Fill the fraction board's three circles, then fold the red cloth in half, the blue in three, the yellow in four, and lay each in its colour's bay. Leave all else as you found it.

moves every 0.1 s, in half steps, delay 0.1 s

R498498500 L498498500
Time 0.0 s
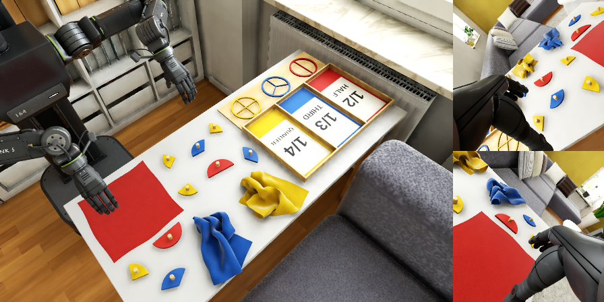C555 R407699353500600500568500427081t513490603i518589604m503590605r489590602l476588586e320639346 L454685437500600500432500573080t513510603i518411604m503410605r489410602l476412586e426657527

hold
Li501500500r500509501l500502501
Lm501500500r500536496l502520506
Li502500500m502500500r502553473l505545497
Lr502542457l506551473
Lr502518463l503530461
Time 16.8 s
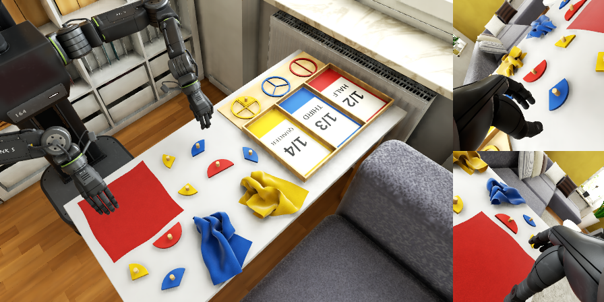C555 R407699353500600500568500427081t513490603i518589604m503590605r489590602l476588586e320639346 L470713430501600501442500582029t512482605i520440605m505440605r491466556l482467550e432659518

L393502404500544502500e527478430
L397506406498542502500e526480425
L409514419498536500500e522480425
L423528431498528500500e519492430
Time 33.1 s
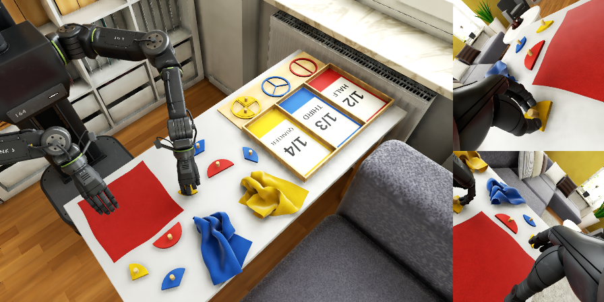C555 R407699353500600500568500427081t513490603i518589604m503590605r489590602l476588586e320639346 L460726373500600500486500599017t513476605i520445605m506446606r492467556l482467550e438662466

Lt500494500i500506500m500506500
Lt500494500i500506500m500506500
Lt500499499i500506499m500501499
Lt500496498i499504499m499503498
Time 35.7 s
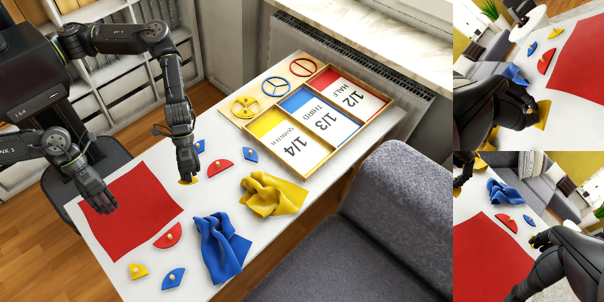C555 R407699353500600500568500427081t513490603i518589604m503590605r489590602l476588586e320639346 L462713377500600500479500598004t513469605i520453605m505453606r491465547l482465543e439657470

L553494589500456500500e502480567
L555496591500454500500e500484569
L557498591500454500500
L557498591500454500500
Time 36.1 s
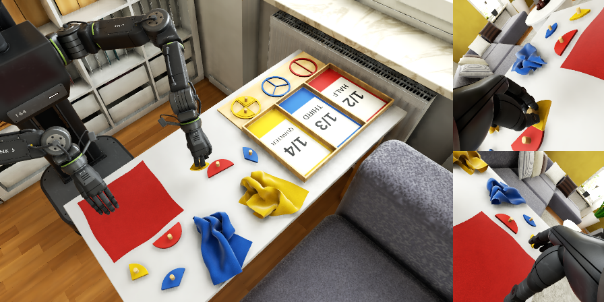C555 R407699353500600500568500427081t513490603i518589604m503590605r489590602l476588586e320639346 L471712390500600500457500590004t513469605i520453605m505453606r491465547l482465543e440653481

L556498593500454500500t500489496i498505498r500499499l500500499
L556500593500454500500
L556500593500454500500t500488496i498506498
L556498593500452500500i499506498m500507497e493502550
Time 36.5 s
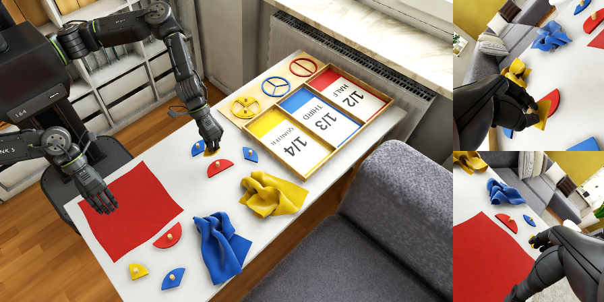C555 R407699353500600500568500427081t513490603i518589604m503590605r489590602l476588586e320639346 L479713403500600500439500579004t513469605i520453605m505453606r492464547l482465543e439653491

L556498593500452500500t500487496e492500545
L556498593500452500500t500488496
L557498591502454498500t500487496
L556498593502454498500t500487495m499508496
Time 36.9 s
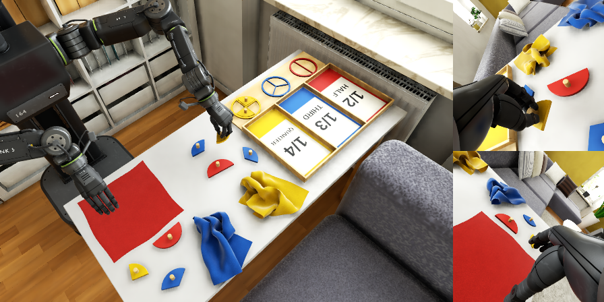C555 R407699353500600500568500427081t513490603i518589604m503590605r489590602l476588586e320639346 L489713419500600499419500559004t513469605i520453605m506453606r492464547l482465542e438654499

L556498593502454498500
L556498593500452500500
L556498593500452500500i498507497
L556498593500452500500e495502517
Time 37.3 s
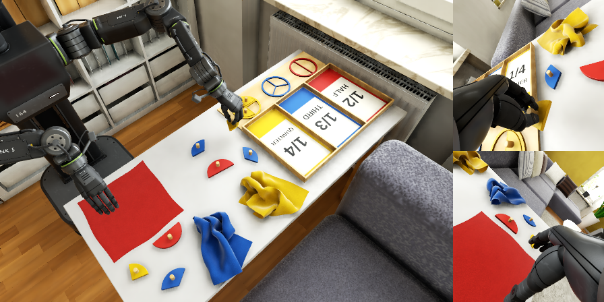C555 R407699353500600500568500427081t513490603i518589604m503590605r489590602l476588586e320639346 L498713433500600500407500538003t513469605i520453605m505453606r492464547l482465542e437655505

L557498591500454498500
L557498591500454498500
L555500589502456498500
L549506578502460500500
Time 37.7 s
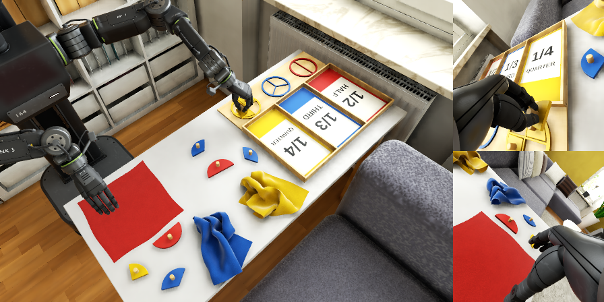C555 R407699353500600500568500427081t513490603i518589604m503590605r489590602l476588586e320639346 L506713445500600499401500517003t512469605i520454605m505453606r492464547l482465542e436656508

L541512564502468500500
L532520548500476500500
L526526535500484498500
L522530526500490498500
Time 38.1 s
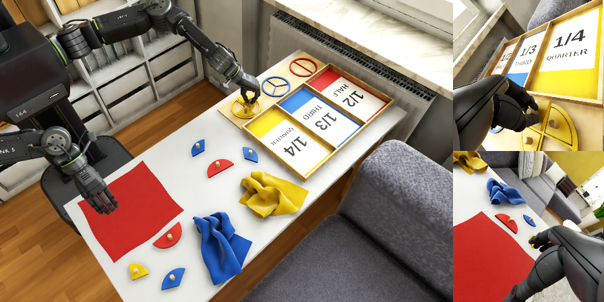C555 R407699353500600500568500427081t513490603i518589604m503590605r489590602l476588586e320639346 L514715456499600499400499497003t512469605i520454605m505453606r492464547l482465542e436657508

L519530520500492498500
L513524517
L508516512
L503510507
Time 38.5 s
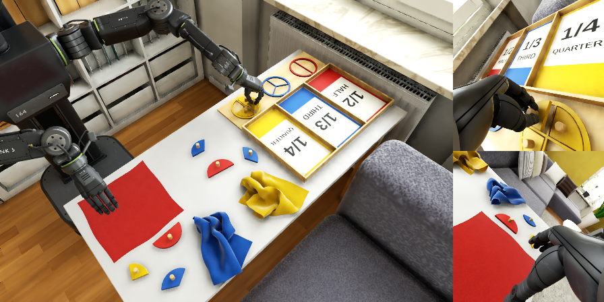C555 R407699353500600500568500427081t513490603i518589604m503590605r489590602l476588586e320639346 L517719459500600500400500493003t512469605i520454605m505453606r492464547l482465542e437659507

hold
hold
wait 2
L498498500502498498500
L496500499
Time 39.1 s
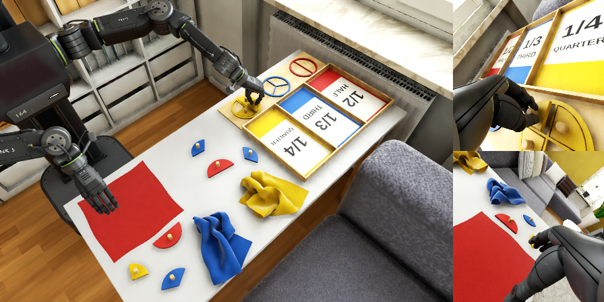C555 R407699353500600500568500427081t513490603i518589604m503590605r489590602l476588586e320639346 L517721460500600500400500493003t512469605i520454605m505453606r492464547l482465542e437659506

L494502499505498497500
L494502499505500497500
L494502499507500497500
L494502499505500497500
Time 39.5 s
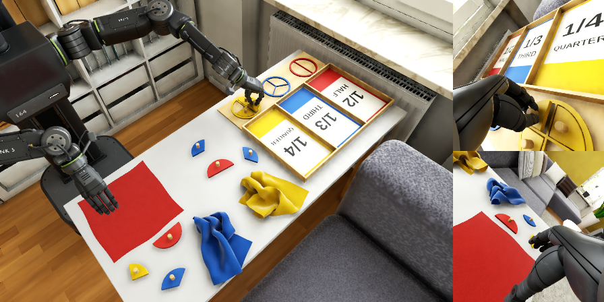C555 R407699353500600500568500427081t513490603i518589604m503590605r489590602l476588586e320639346 L517722460501600501400501492003t512469605i520454605m505453606r492464547l482465542e437659506

hold
L496500499502500498500
hold
hold
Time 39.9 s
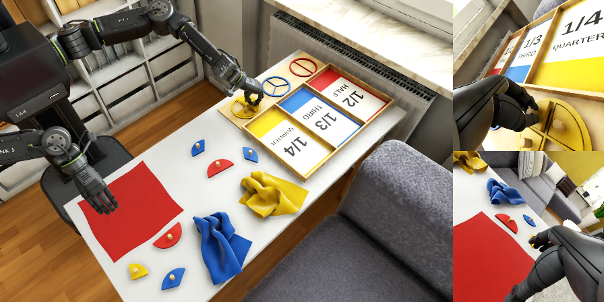C555 R407699353500600500568500427081t513490603i518589604m503590605r489590602l476588586e320639346 L517722460503600503400503492003t512469605i520454605m505453606r492464547l482465542e437659506

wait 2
L496500499
L496502499
L496506499
L498508502
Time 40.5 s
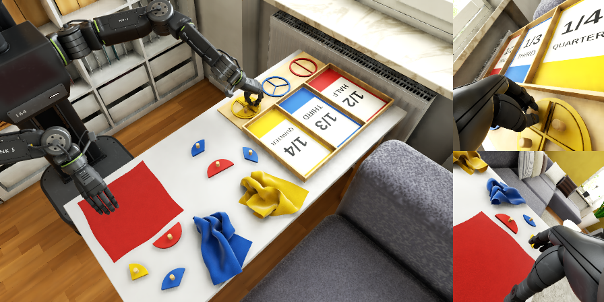C555 R407699353500600500568500427081t513490603i518589604m503590605r489590602l476588586e320639346 L517722460503600504400503492003t512469605i520454605m505453606r492464547l482465542e437659505

L498508502
hold
L498502500
L498500500
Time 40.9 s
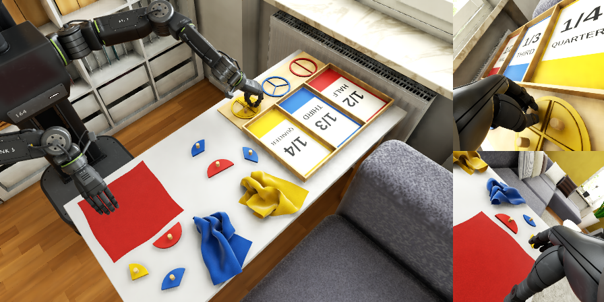C555 R407699353500600500568500427081t513490603i518589604m503590605r489590602l476588586e320639346 L517724460503600504400503492003t512469605i520454605m505453606r492464547l482465542e437660505

hold
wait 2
Lt501493498i499503499m500504498
Lt501500500i500501500m500501500
Lt500501500i500499500m500499500
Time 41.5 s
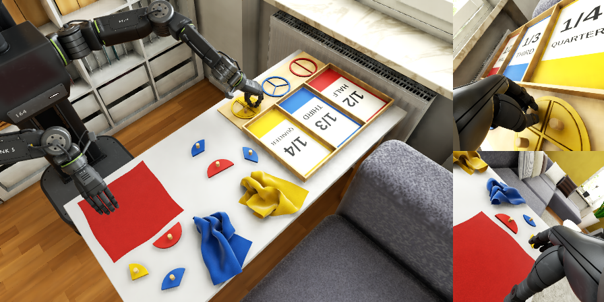C555 R407699353500600500568500427081t513490603i518589604m503590605r489590602l476588586e320639346 L517724460503600504400503492003t512469605i520454605m505453606r492464547l482465542e437660505

Lt500501500i500498500m500498500
Lt500502500i500498500m500498500
Lt500502500i500497500m500497500
Lt500508500i500492500m500492500r500501503l500501503
Lt500509500i500490500m500490499
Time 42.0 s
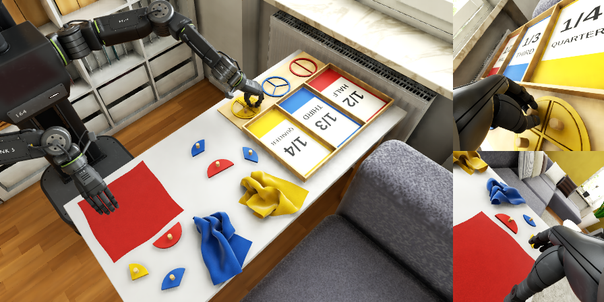C555 R407699353500600500568500427081t513490603i518589604m503590605r489590602l476588586e320639346 L517724460503600504400503492010t513472605i520451605m505450606r492464547l482465542e437660505

Lr500502506l501502505
Lr500500504l500501503
Lr500500502l500500502
Lr500500502l500500501
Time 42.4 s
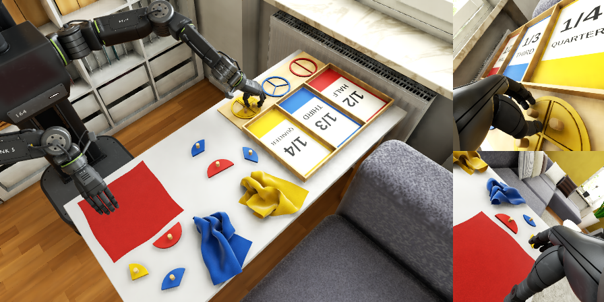C555 R407699353500600500568500427081t513490603i518589604m503590605r489590602l476588586e320639346 L517724460503600504400503492028t512481605i520441605m505440605r492466552l482467547e437660505

Ll501500501
Lr500500502
Ll500500501
Lr500500501l500500501
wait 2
L496492499
L496484499
L496468499
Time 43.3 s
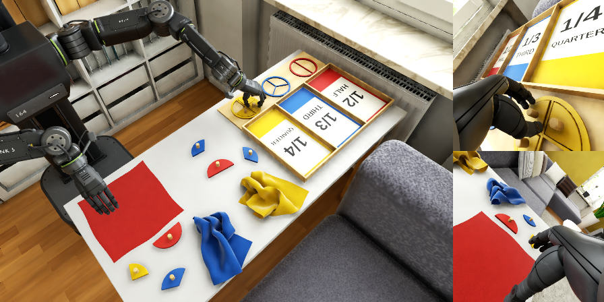C555 R407699353500600500568500427081t513490603i518589604m503590605r489590602l476588586e320639346 L517724460503600504400503492028t512481605i520441605m505440605r492466555l482467550e437660505

L498454502
L498448502
L498450502
L498462502
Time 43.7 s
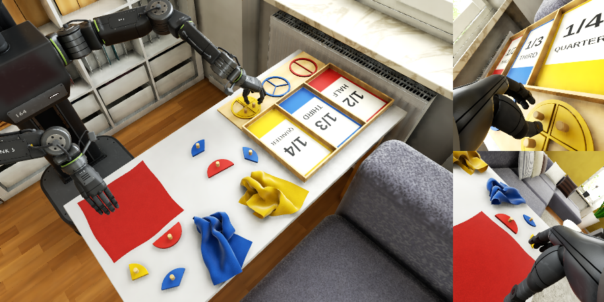C555 R407699353500600500568500427081t513490603i518589604m503590605r489590602l476588586e320639346 L517719460503600504400503492028t512481605i520441605m505440605r492466555l482467550e437659506

L498476500
hold
hold
hold
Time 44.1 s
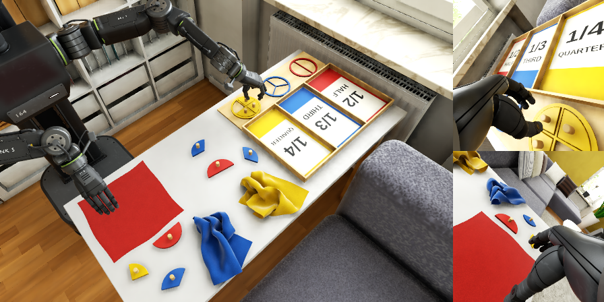C555 R407699353500600500568500427081t513490603i518589604m503590605r489590602l476588586e320639346 L517715460503600504400503492028t512481605i520441605m505440605r492466555l482467550e436658507

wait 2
Ri501500500r500493501l500499501
Rm501500500r500468497l501483506
Ri502500500m502500500r501447475l505457499
Rr502456458l506448476
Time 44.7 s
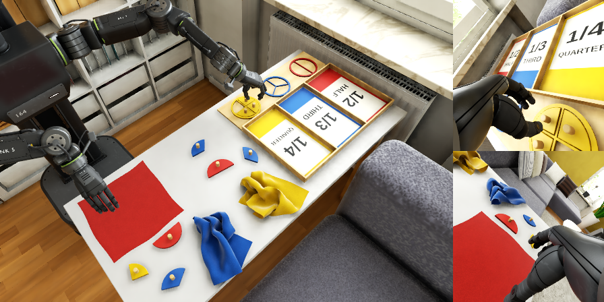C555 R407699353500600500568500427081t513490603i519589604m504590605r490566602l477576591e320639346 L517714460503600504400503492028t512481605i520441605m505440605r492466555l482467550e436658507

Rr501479463l504467460
Rr500498480l501490468
Rr500500492
Rr501500496
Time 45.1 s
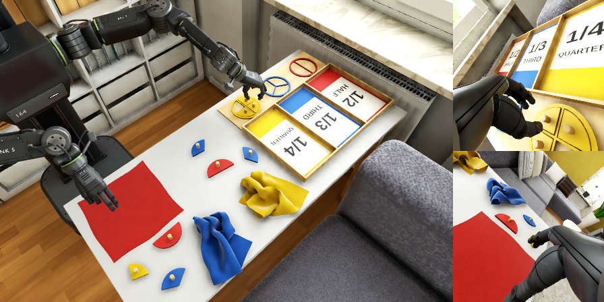C555 R407699353500600500568500427081t513489603i520589604m505590605r491534559l482533553e320639346 L517714460503600504400503492028t512481605i520441605m505440605r492466555l482467550e436658507

Rr501500498l500500498 B503503500
B511510500
Rr500500499 B523520500
B534529500
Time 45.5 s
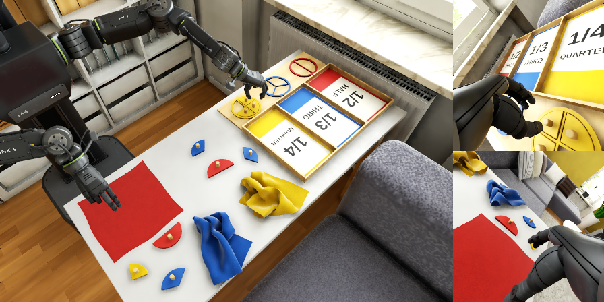C555 R410699353500600500568500427081t513489603i520589604m505590605r492534556l482533550e322639346 L520713460503600504400503492028t512481605i520441605m505440605r492466555l482467550e439658507

B542536500
B544539500
B542537500
R493496503 B536532500
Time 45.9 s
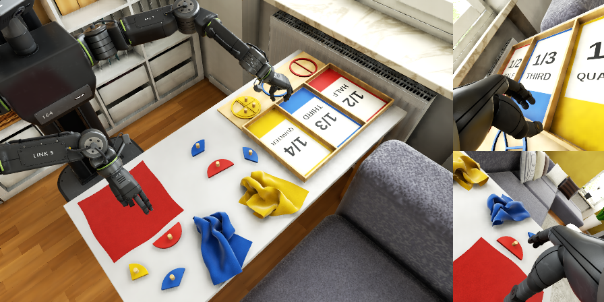C555 R431700351500600500568500427081t513489603i520589604m505590605r492534556l482533550e343640344 L540715457502600504400503492028t512481605i520441605m505440605r492466555l482467550e459658504

B527524500
B515513499
hold
hold
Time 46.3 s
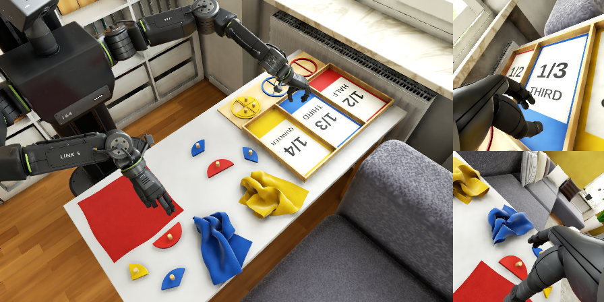C555 R446700349499600500568500427081t513489603i520589604m505590605r492534556l482533550e358639342 L556715456502600504400503492028t512481605i520441605m505440605r492466555l482467550e475658503

L494494501
hold
hold
hold
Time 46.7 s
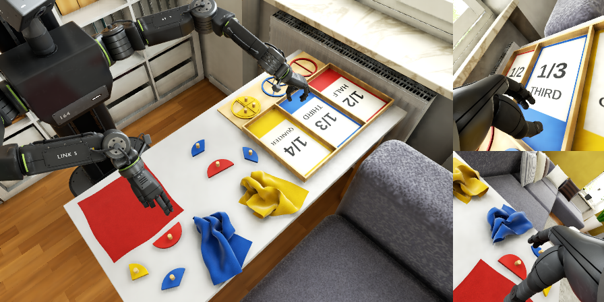C555 R445699349500600500568500427081t513489603i520589604m505590605r492534556l482533550e358639342 L555714456503600504400503492028t512481605i520441605m505440605r492466555l482467550e475658503

hold
hold
hold
R498500498i500499500
R500502490t500506501i500491501m500494500
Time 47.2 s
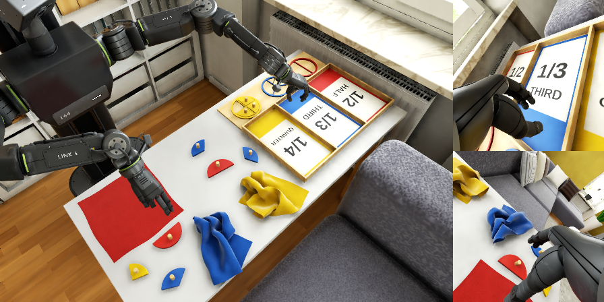C555 R445699349500600500568500427081t513489603i520589604m505590605r492534556l482533550e358639342 L555714456503600504400503492028t512481605i520441605m505440605r492466555l482467550e475658503

R502506478t500511501i500486501m500488500
R508512455500502500500t500512501i500487500m500488500
R512518431t500512500i500488500m500488500
R518524412t500512500i500488500m500488500
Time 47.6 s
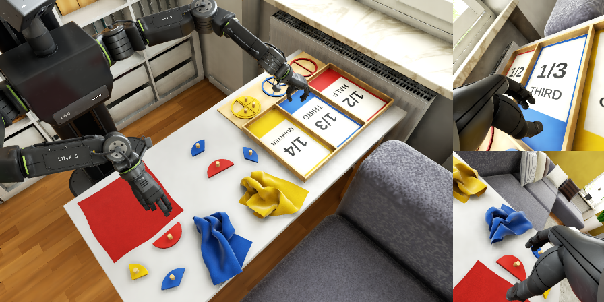C555 R446700347500600500568500427065t513500605i520575605m505579605r492534556l482533550e358641342 L555714456503600504400503492028t512481605i520441605m505440605r492466555l482467550e475658503

R520528400500504498500t500512500i500488500m500488500
R521530392t500512500i500495500m500489500e513536496
R522530390498504498500t500504500i500496500m500495500
R522530388t500503500m500496500
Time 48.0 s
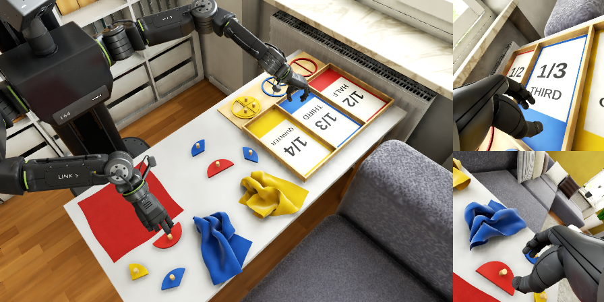C555 R449704333499600501567501426036t513514605i520562605m505564605r492534556l482533550e359646340 L555714456503600504400503492028t512481605i520441605m505440605r492466555l482467550e475658503

R522530390498504500500
R519530394t500509498i500495499m500495498r500500499l501500499
R518528402498504498500t500501500i500499500m500499500r499500500l501500500
R514522419t500500501i500501500r500500501
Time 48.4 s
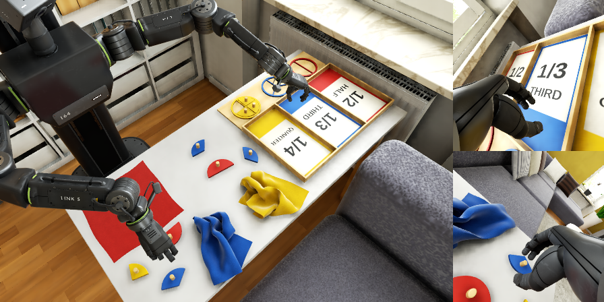C555 R453709316499600501566501425028t513519604i520559605m505559605r492534555l482533550e363652341 L555714456503600504400503492028t512481605i520441605m505440605r492466555l482467550e475658503

R511516441t500498501m500502501r500500501
R506508465
hold
hold
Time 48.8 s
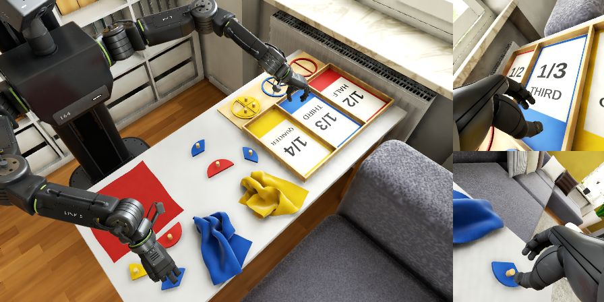C555 R455712305500600501565501424029t513519605i520560605m505560605r492534556l482533550e367658343 L555714456503600504400503492028t512481605i520441605m505440605r492466555l482467550e475658503

hold
hold
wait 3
R493498503
hold
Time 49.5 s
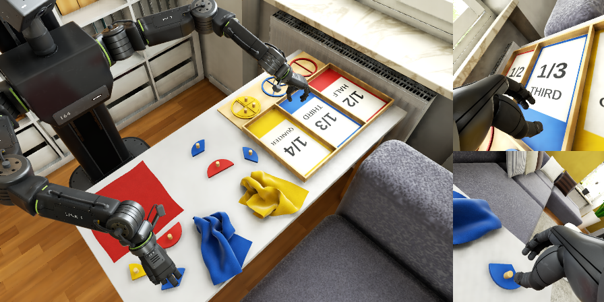C555 R456713304500600500565500424029t513519605i520560605m505560605r492534556l482533550e368658343 L555714456503600504400503492028t512481605i520441605m505440605r492466555l482467550e475658503

hold
hold
hold
R496504499
R496512499
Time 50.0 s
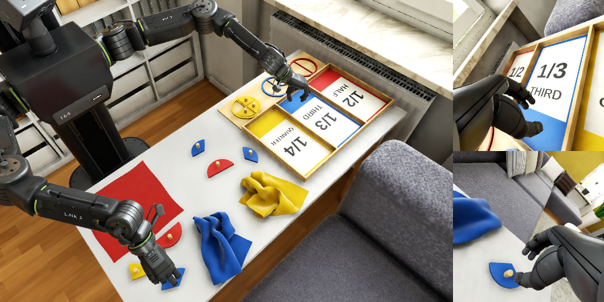C555 R455712304500600500565500424029t513519605i520560605m505560605r492534556l482533550e367658343 L555714456503600504400503492028t512481605i520441605m505440605r492466555l482467550e475658503

R494526499
R494538499500502500500
R494548499
R494552499e511524506
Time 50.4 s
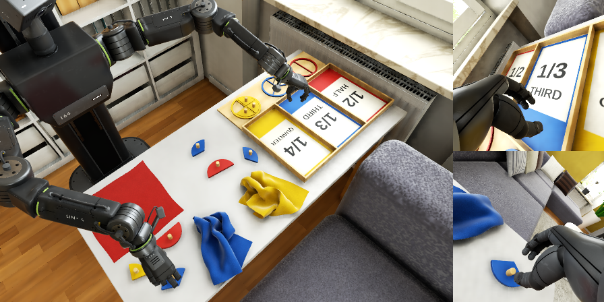C555 R455717304500600500565500424029t513519605i520560605m505560605r492534556l482533550e367660343 L555714456503600504400503492028t512481605i520441605m505440605r492466555l482467550e475658503

R496546499
R496540499
R496530501
R496520501
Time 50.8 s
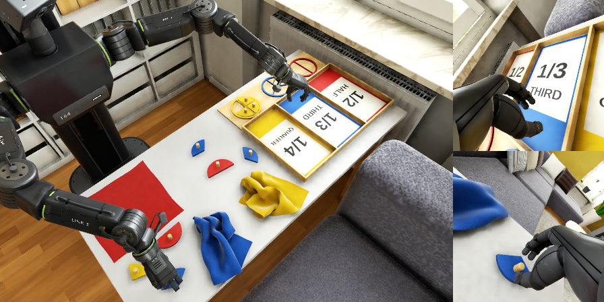C555 R455724304500600500564500423029t513519605i520560605m505560605r492534556l482533550e368663343 L555714456503600504400503492028t512481605i520441605m505440605r492466555l482467550e475658503

hold
hold
R498502502
hold
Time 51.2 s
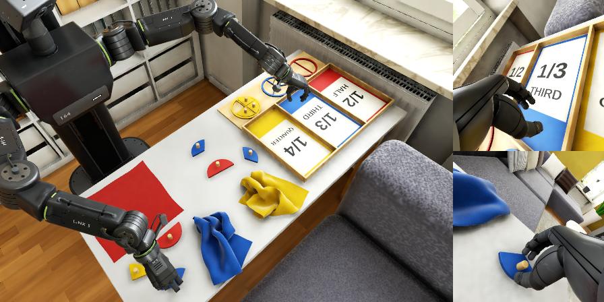C555 R454726304500600500564500423029t513519605i520560605m505560605r492534556l482533550e368664343 L555714456503600504400503492028t512481605i520441605m505440605r492466555l482467550e475658503

hold
hold
Rt500504500i500498500m500497500
Rt500506500i500496500m500495500
Rt500506500i500496500m500495500
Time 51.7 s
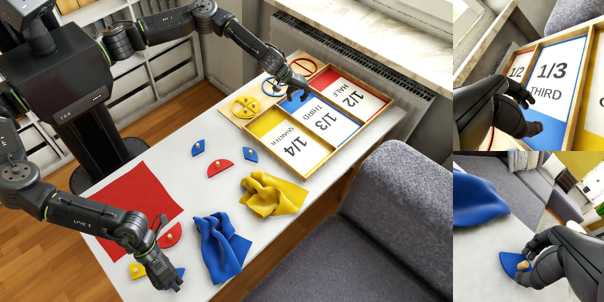C555 R455726304500600500564500423025t513521605i520559605m505559605r492534556l482533550e368664343 L555714456503600504400503492028t512481605i520441605m505440605r492466555l482467550e475658503

Rt500505500i500495500m500495500
Rt500505500i500495500m500495500
Rt500505500i500495500m500495500
Rt500506500i500495500m500495500
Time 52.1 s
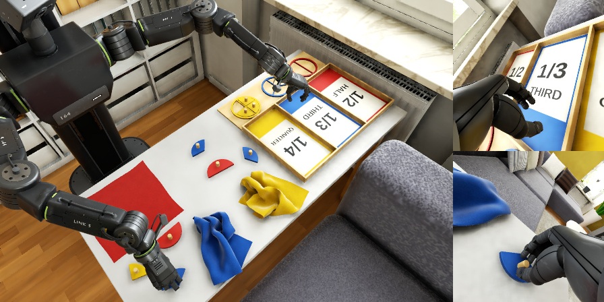C555 R455726304500600500564500423012t513527605i520553605m505552605r492534556l482533550e368664343 L555714456503600504400503492028t512481605i520441605m505440605r492466555l482467550e475658503

Rt500506500i500495500m500495500
Rt500503500i500495500
Rt500504499i500499500m500498499
Rt500508497i499498499m500496498r500500499l500500499
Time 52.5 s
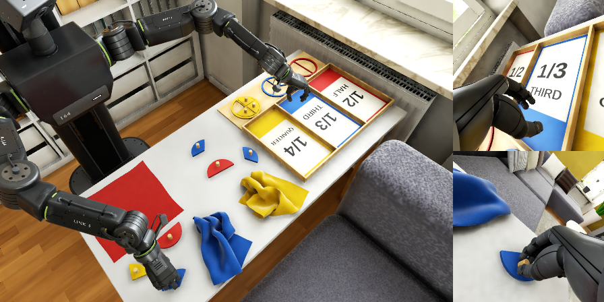C555 R455726304500600500564500423006t513530606i520548606m505549606r492534556l482533550e368664343 L555714456503600504400503492028t512481605i520441605m505440605r492466555l482467550e475658503

Rt501513495i499496498m500494497r500500497l500500498
Rt501514495i499494498m500493497
Rr500500497l501500498
Rl501500498
